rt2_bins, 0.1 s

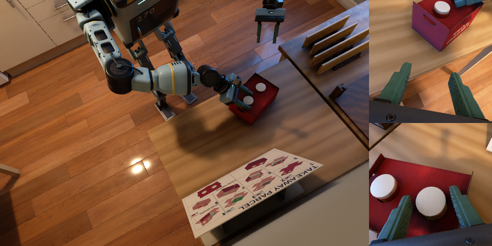R 666 40 96, 61 48 -64, 62 -79 0, 54. L 521 272 136, 53 -56 -64, -73 -69 0, 54. Base. Camera 963 -375 1038, -37 16 -91, 61 79 -11

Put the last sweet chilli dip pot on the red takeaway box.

0 125 126 134 128 128 128 131 128 128 128 128 128 128 130 128 128 128
